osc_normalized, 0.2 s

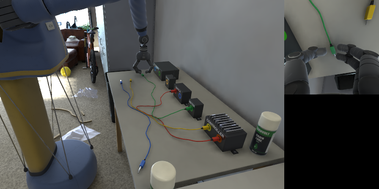R 697 206 29, 0 0 -100, -99 10 0, 26, tips 0 -25 159, 15 24 160, -15 24 160. Base. Camera 583 -1172 571, 7 88 -47, 100 -7 1

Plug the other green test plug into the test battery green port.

[-0.002, 0.013, 0.000, 0.000, 0.001, 0.202, 0.65, 0.000, 0.000, 0.000, 0.000, 0.000, 0.000, 0.000, 0.000, 0.000, 0.000, 0.000, 0.000]
